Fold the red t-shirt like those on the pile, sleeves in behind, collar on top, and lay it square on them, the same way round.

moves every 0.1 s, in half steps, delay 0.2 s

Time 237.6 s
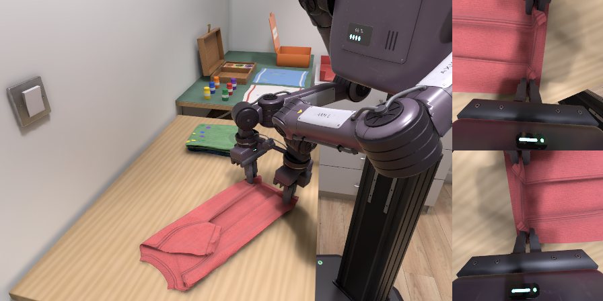C530 R519648455512599495430505429007e596583490 L542648431495599512571495571005e562556354

hold
hold
L502504500
hold
hold
L504506501
hold
hold
L502504500
hold
hold
hold
L504506501
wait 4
R502504502500500500496 L502504500500500500503
R502502502500500500509 L502502500500500500510
R502500502 L504500501
R501496504500500500519 L502496500500498500520
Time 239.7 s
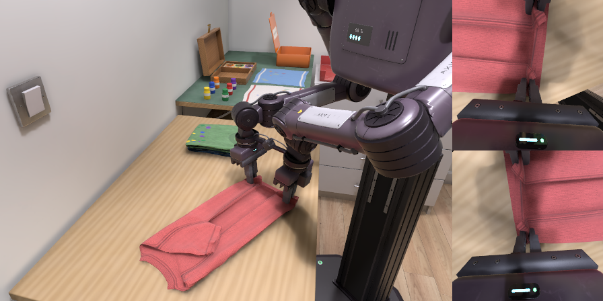C530 R519648455511599495430504429007e596583490 L542648431495599512571495571005e562556354

R501492504 L502492498
R502490502498500500517 L502488498498500502518
R500486500498500502500 L502486498
R500484500498500502506 L502484500498500502506
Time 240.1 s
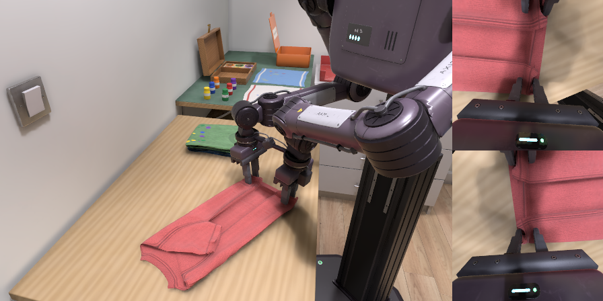C530 R519647455512599495429504429026e597583490 L542647431495599512570495571025e562556354

R500482500498500502500e499500506 L502482498497500504500
R500480500498500502504e497500510 L502480498497500504505
R502482500498500502500e499500506 L502482498
R502484500e502500502 L502484498
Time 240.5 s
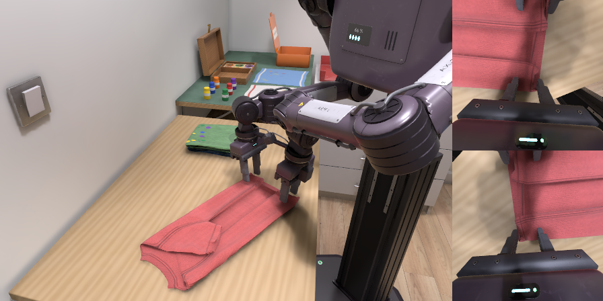C530 R518644455510599493429502429040e598583489 L543644431493599510570498571039e561555354

R502490500500500502500 L504490499
R502496500
hold
hold
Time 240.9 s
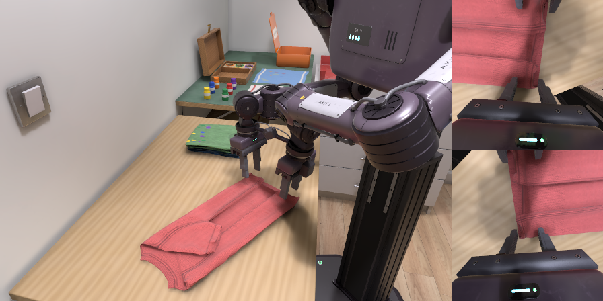C530 R518641455509599492429501429044e598582490 L543641431492599509570499571044e560554354

hold
R497502495 L499504496498500502500
R493506491498500502500 L495506493
Re490506503
L500500498500500502500
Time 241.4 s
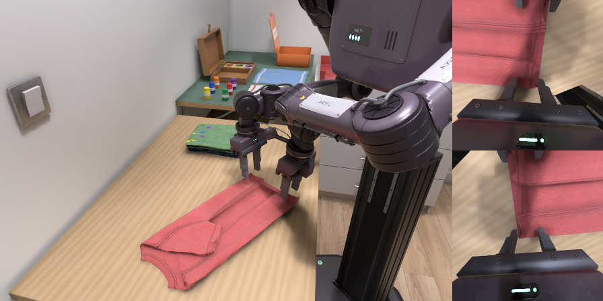C530 R518641455509599492429500429044e598583490 L542641430492599508570500571044e560554354

L502500500500500502497
R501502496e489504507 L500504498
R497508494500500502500 L499508496498502502497
R497512494 L497512494
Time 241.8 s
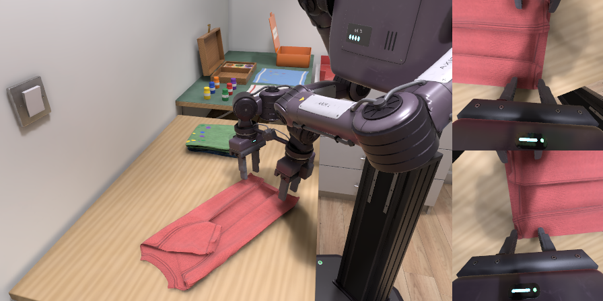C530 R517642454509599491429499429044e597583490 L542642430491599508570501571044e560554354

R500516498 L498516498
R500516500 L500516498
R502514498 L502514500
R502508498 L502508498
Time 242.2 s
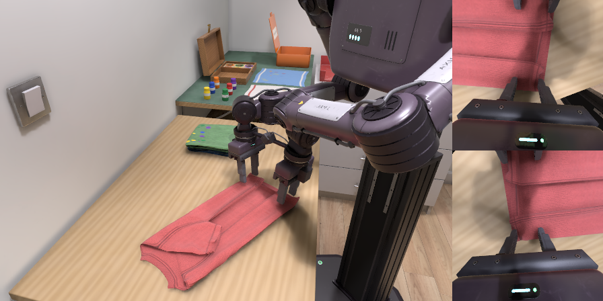C530 R516644453508599490430499429044e595584490 L541644429490599507571502571044e561554354

R502502500 L502502498
R502500500500498502497
R502498500500498502508 L502500500
R502498500500500500500
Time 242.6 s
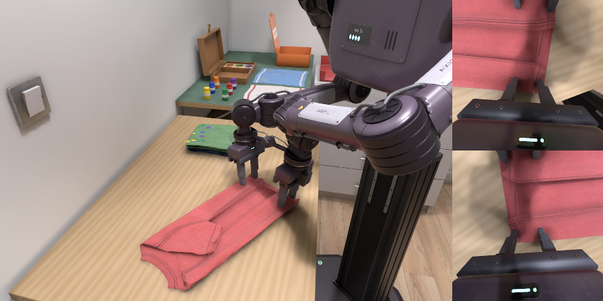C530 R516647453508599491429499429044e596584488 L541647429490599507571502571041e561555354

hold
hold
hold
hold
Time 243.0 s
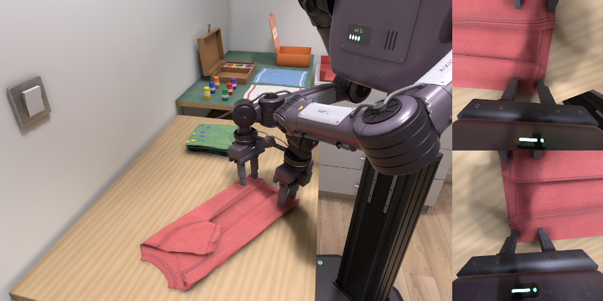C530 R516647453508599490430499429042e596584488 L541647429490599507571502571041e561555354

hold
R502502498 L502502500
R502506498 L502504500
R502506498 L502506500
R502504500 L500506500
R504504501 L500504500
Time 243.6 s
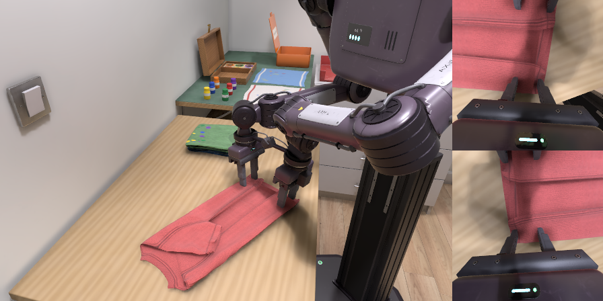C530 R516648453508599491430499429042e596584488 L541647429490599507571502571041e561556354

R504506499 L502506500
L502506500
L500506500
L500508500
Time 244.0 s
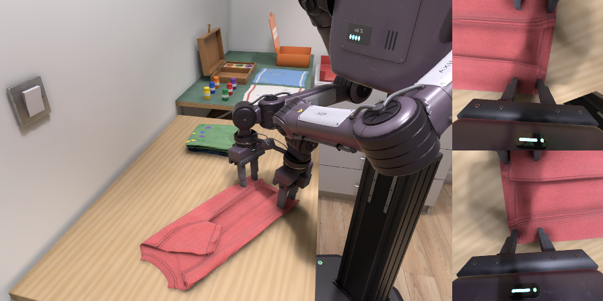C530 R516648453507599491430498429042e596584487 L541648429490599507571502571041e561556355

L502506500
R502504500
R502506500 L502504500
hold
R502504498498500500493 L500506500500500500494
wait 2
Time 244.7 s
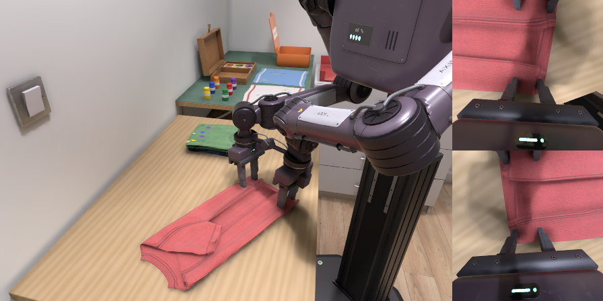C530 R516648453508599491430499429042e596584488 L541648429490599507571502571041e561556355

R502504500500500500504
R502504500500500500507
hold
R502504500500500500493 L502506500500500500492
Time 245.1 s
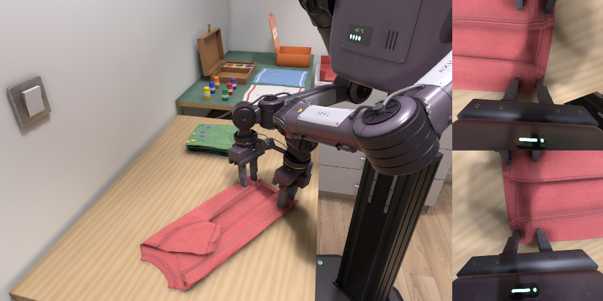C530 R516648453508599491430499429035e596584487 L540648429490599507571502571035e561556355

hold
hold
hold
R502504500498500502493 L504506501502500500494
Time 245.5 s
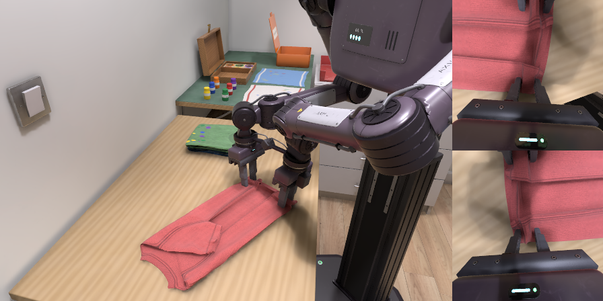C530 R516648453508599491430499429029e595584488 L540648429490599506571503571028e561556355

hold
hold
hold
R504504499500502498495 L502506500500500498494
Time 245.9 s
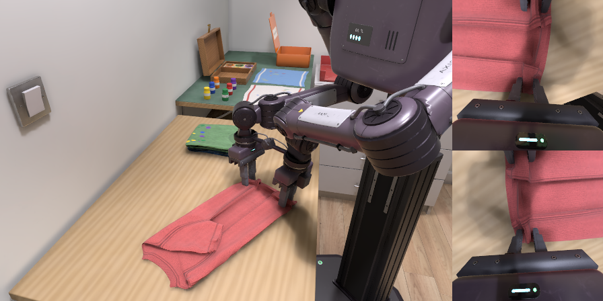C530 R516648453507599490430498428022e596584487 L540648429489599507571503571022e562556355

R504506499
R502506500500500500500
hold
hold
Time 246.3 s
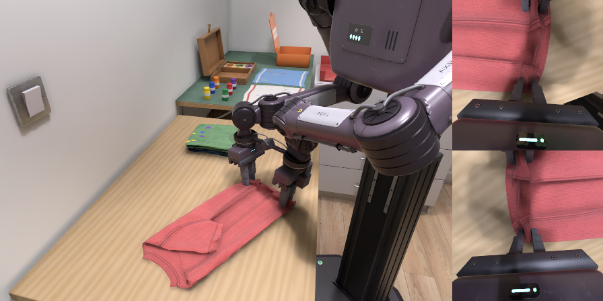C530 R516648453508599490430498429017e596584487 L540648429490599507571502571017e561556355

hold
R502504500502500502491 L504506499500500502491
R504504501504500503491 L504506499502500502491
R502504500503500505491 L504506501504500503491
R502504500503500505500
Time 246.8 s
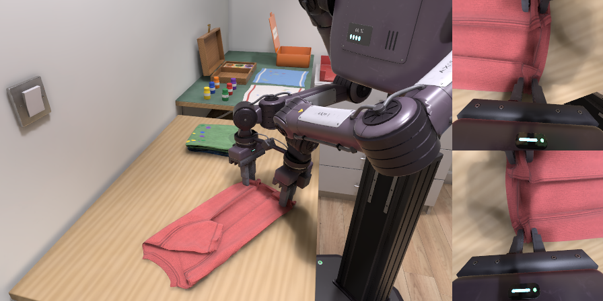C530 R516648453506599491430498429017e596584488 L540648429489599507571503571017e561556355

R502504500505500505500 L504506501504500501494
R504504503505500505500 L504506499504500503495
R504504503505500505500 L504506499504500503500
R502504500505500505500
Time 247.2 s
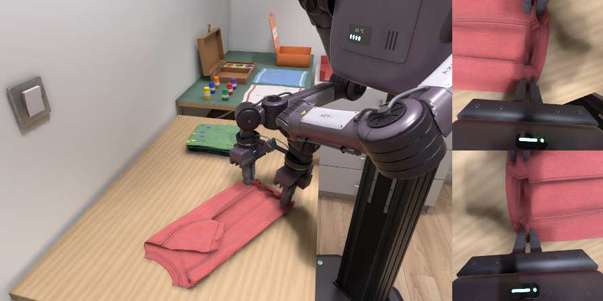C530 R516648453503600495430498429009e594584494 L540648429487599510571502571007e562556353

R502504500503500505500 L502506498502500502500
R504504503503500505500
hold
hold
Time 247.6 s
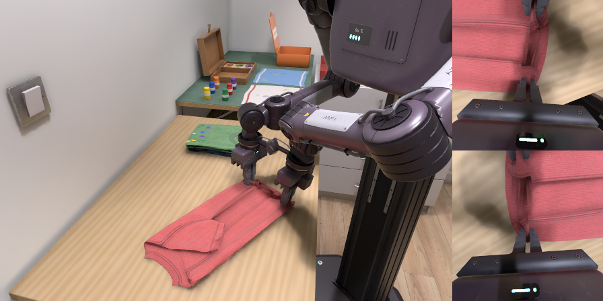C530 R516648453499600498430498429008e592583499 L540648429485598511571503571006e563556351

hold
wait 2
R502498500500500500500 L502500498500500502500
R502492500498500502500 L503494496
R500488500497500504500 L501490496498498502500
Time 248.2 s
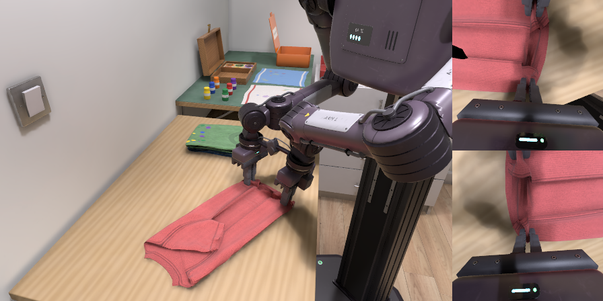C530 R516648453499600499430498429008e591583501 L540648429485598512571503571006e564556351

R500484498497502504500 L501486496495498503500
R499482496497502504500 L500482498
R499480496495500503500 L499480496497500504500
R497480495495500503500 L497480494497500504500
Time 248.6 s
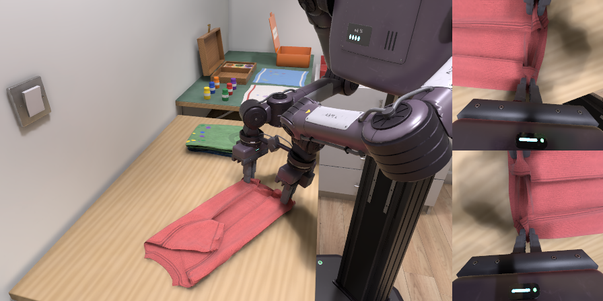C530 R516645452497600497430495429008e593583502 L540646429483598509570506571006e563556351

R497478495497500504500 L497480492495500503500
R497478495497500504500 L497480492495500503500
R495478493495500505500 L495478493495500505500
R493476491495500505500 L493476491495500505500
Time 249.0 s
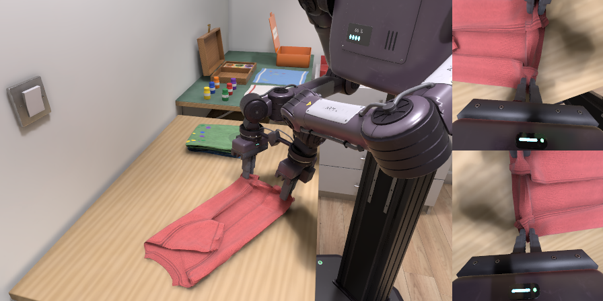C530 R515641451494600494430491429008e593582502 L539641427480598507570509571006e562554350

R491474489495500505500 L491474489495500505500
R490472486493500507500 L490472486493500507500
R488472484493500507500 L488472486493500507500e485478504
R484472482493500505500 L484470484493500507500e477464503
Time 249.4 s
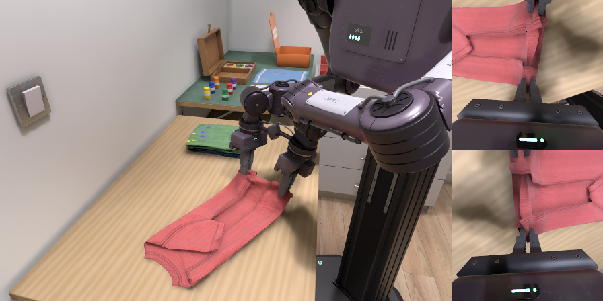C530 R513635449490599490430486430008e594582502 L537636425476597504569514571006e561552350

R482470481493500505500 L484470482493500505500e475454503
R482468481495500507500 L483470479493500505500e475446503
R483470479495500507500 L483470479493500505500e477444503
R481470477495500505500 L481468479493500505500e480444499
